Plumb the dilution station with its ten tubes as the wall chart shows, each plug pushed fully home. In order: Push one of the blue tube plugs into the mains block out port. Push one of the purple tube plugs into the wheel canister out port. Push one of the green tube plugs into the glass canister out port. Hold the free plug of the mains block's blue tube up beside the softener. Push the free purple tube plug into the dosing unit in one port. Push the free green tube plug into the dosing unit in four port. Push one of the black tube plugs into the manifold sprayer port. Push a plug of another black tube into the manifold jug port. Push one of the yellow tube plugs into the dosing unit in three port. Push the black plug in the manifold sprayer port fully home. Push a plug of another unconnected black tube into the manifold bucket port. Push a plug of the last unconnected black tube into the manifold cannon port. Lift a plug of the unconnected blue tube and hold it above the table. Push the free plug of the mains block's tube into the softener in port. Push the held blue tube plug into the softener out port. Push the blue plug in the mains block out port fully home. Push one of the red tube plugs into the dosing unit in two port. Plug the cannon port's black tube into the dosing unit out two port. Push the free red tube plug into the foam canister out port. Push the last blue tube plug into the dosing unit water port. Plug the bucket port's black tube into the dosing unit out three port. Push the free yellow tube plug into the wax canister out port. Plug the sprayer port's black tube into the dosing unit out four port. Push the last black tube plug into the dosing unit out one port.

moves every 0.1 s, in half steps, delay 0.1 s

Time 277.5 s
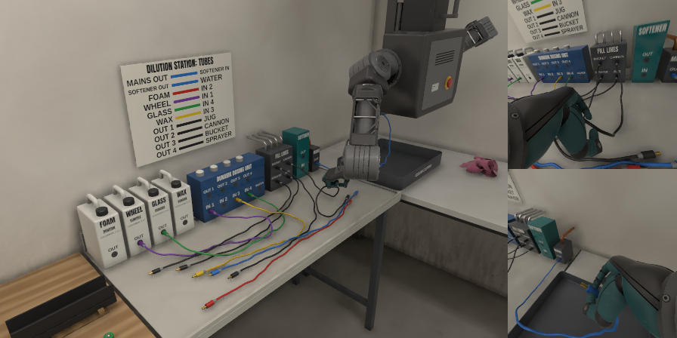C523 R658628718485589456425519564002t520536606i519559608m506546563r490544556e746529687 L582673605510592538596501472010t517471607i517435608m507456574r490460566e574601496

L556560514500528500500e508522519
L552560514500526500500e508522521
L542550511500520498500
L529534507500514498500
L514518502500508498500m499500500
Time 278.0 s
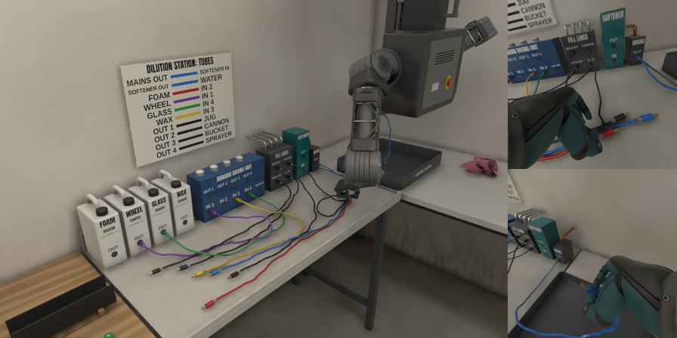C523 R658628718485589456425519564002t520536606i519559608m506546563r490544556e746529687 L596688608519592534587500451011t517471607i517435608m507456575r490460566e577607501

hold
hold
Lr500500501
L500500500
Lm501500500
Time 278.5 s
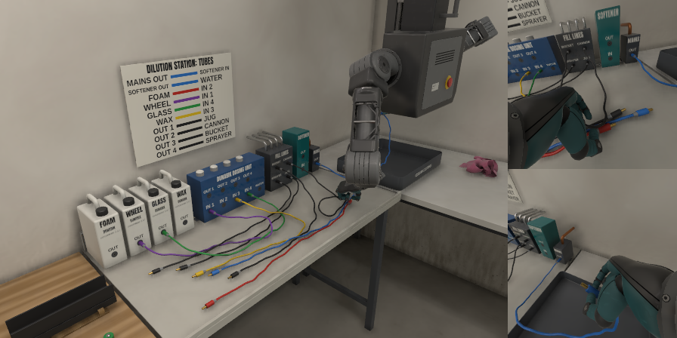C523 R658628718485589456425519564002t520536606i519559608m506546563r490544556e746529687 L597689608520592534586500449011t517471607i517435608m506456575r490460566e577608502

hold
hold
hold
L494482501r499499500
L486460502
